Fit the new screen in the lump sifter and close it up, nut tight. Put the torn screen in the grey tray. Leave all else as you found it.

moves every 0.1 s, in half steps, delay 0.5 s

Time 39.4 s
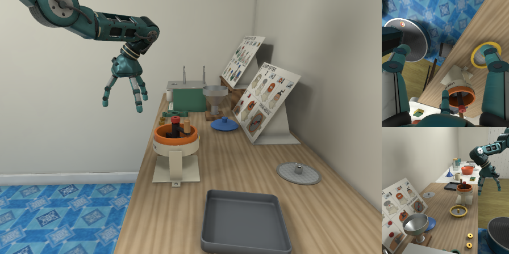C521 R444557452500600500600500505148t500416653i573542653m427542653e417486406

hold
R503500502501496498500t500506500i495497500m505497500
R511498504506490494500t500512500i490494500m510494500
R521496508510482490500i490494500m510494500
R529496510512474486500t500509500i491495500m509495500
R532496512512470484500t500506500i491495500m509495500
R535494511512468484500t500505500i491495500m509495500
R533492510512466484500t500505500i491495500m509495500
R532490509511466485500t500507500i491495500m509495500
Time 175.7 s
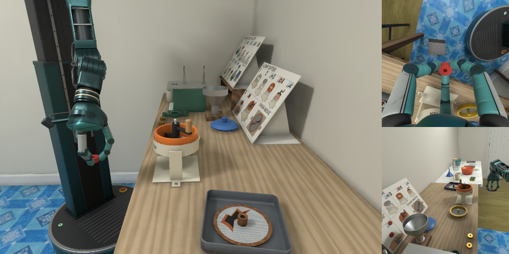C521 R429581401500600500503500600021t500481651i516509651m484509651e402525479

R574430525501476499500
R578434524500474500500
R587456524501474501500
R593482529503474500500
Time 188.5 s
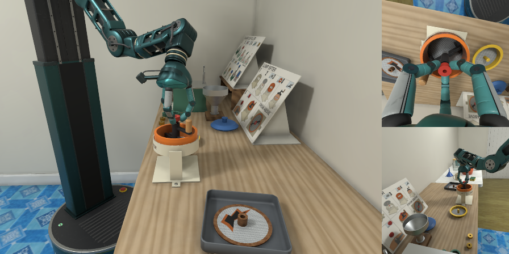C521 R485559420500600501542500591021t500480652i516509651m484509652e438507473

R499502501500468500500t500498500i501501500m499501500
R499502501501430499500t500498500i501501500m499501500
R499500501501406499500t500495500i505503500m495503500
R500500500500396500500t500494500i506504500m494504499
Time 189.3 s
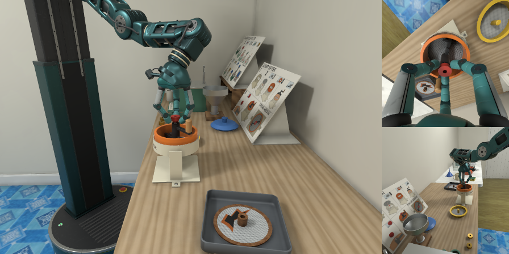C521 R485559420500600501583500555027t500477652i518510652m481511652e446496467

R499498499499400499500t500506500m504498500
R499500499499416499500t500506500i496498500m505497500
R500500500500438500500t500505500i495497500m504497500
R500500500500468500500t500504498i495497498m505497498
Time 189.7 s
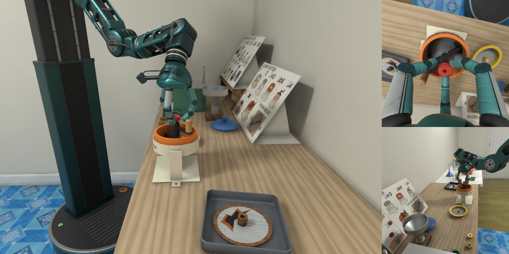C521 R485559420500600501531499595039t500472652i524514652m476514652e436510474

Rt500509495i488493494m512493494
Rt500515492i482490489m518490489
R500500500501500499500t500517491i480488488m520488487
Rt500519490i478487486m522487485
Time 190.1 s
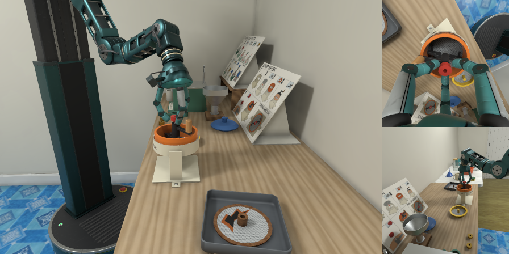C521 R485559420499600500453500588030t500478653i521512653m480512653e427516476

R500498500500500500500
R500498500500504500500i478487486m522487486
R499498501500522500500
R499498501500544500500
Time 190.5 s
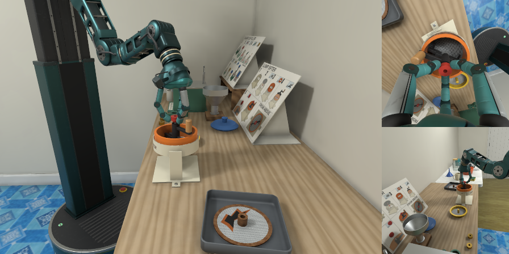C521 R485559419499600500441500581022t500480652i517510651m484510652e426517476

R499498501500572500500
R499498501499592501500
R499498501499602501500
R500498503499606501500
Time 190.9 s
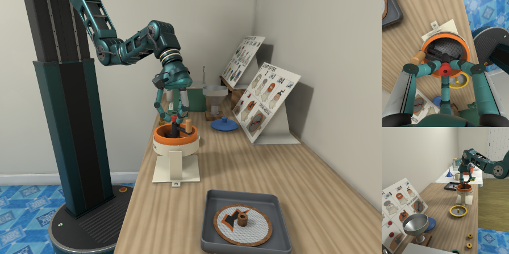C521 R485559419500600500442499581021t500481651i517510651m484509651e426516475

R499498501500606500500
R499498501501604501500
R499498501501604501500
R499498501499602501500t500514493i483490490m517489490
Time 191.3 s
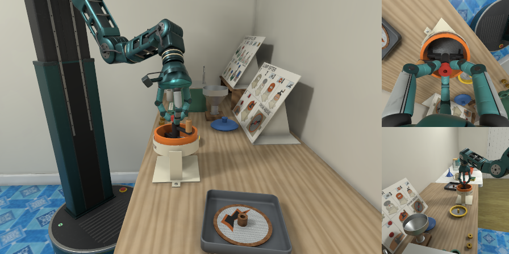C521 R485559419500600501485499599021t500481651i516509651m484509651e431514476

R499498501499584501500t500505498i494496497m506496497
R499498501500558500500t500499500i501500500m499500500
R499498501501510499500t500499500
R499498501503466500500t500498500i501501500m499501500
